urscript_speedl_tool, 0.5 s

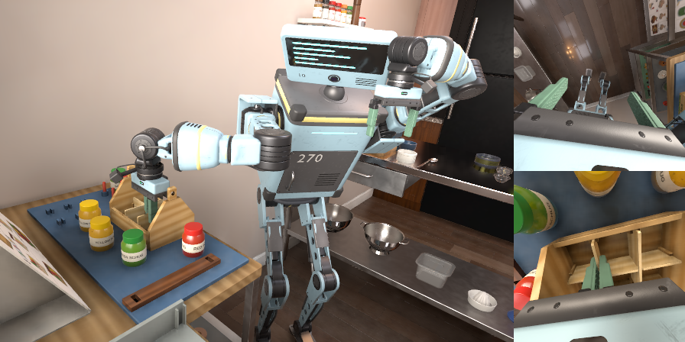R -252 466 830, 0 100 0, -75 0 67, 3. L 377 198 910, 0 100 0, -96 0 -26, 110. Base. Camera 529, 3 35 94, 100 -8 0

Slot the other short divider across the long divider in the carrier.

speedl(in_tool([0.001, 0.000, 0.009, 0.00, 0.00, 0.00]), a=5) # right
rq_move(254) # right
speedl(in_tool([0.000, 0.000, 0.000, 0.00, 0.00, 0.00]), a=5) # left
rq_move(0) # left
set_base([0.000, 0.000, 0.000])
